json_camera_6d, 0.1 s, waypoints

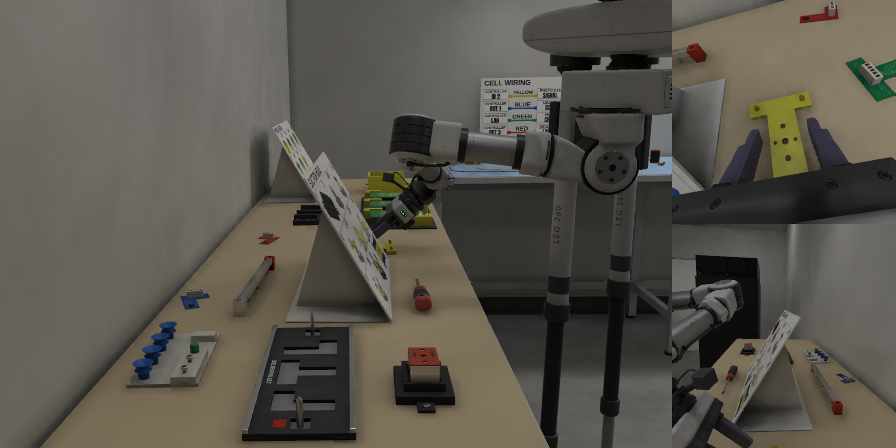R 86 31 1726, -75 64 17, 4 -21 98, 54. Base. Camera 436, -2 -98 -21
{"arm": {"position": [0.086, 0.031, 1.726], "rotation": [-0.660, -0.738, -0.138, 0.036, -0.215, 0.976], "gripper": 0.054}, "base": [0.000, 0.000, 0.000]}

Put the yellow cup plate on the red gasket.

{"arm": {"position": [0.086, 0.047, 1.727], "rotation": [-0.661, -0.738, -0.138, 0.037, -0.215, 0.976], "gripper": 0.051}, "base": [0.000, 0.000, 0.000]}
